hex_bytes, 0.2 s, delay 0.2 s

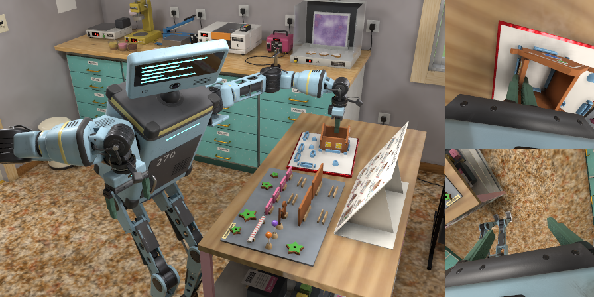R -297 751 1040, 0 100 0, -66 0 -75, 110. L 480 934 1814, 0 100 0, -34 0 -94, 7. Base. Camera 1012, -2 49 87, 100 4 0

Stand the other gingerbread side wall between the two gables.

80080080080080080000080480181E800800800FF3800800800
